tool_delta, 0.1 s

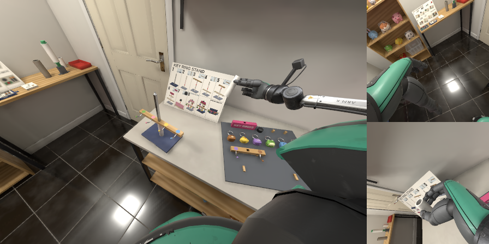R 251 263 519, -85 8 52, 51 38 77, 19, tips 15 28 124, 23 63 125, 6 61 125, -10 43 56, -22 42 51. L -517 103 -69, 11 98 17, 86 -1 -50, 96, tips 15 12 123, 21 -106 124, 4 -106 125, -13 -107 122, -28 -104 102. Base. Head -25 43. Camera 1379, 2 71 70, 100 -2 0

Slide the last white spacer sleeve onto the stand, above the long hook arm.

R530462539518494499485t501516496i500492498m499493497r500499500l501500500 L500500500 B500500500 E500499
